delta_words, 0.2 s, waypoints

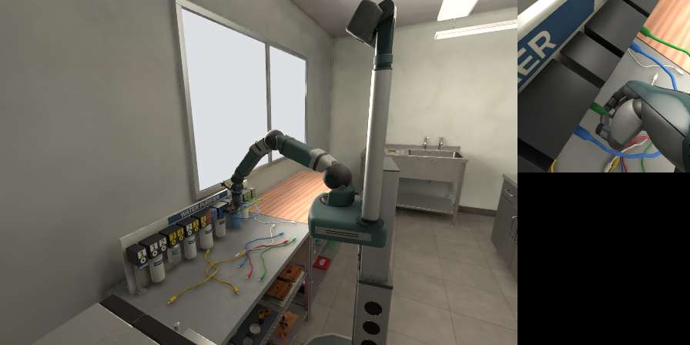R -197 600 1347, -47 79 -39, 41 59 70, 0, tips 16 40 102, 19 53 108, 7 44 63. Base. Camera 768, -1 25 97, 100 4 0

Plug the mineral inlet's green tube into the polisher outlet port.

R right 4 up 3 away 1 ccw 1t504515491i505481485m500500500
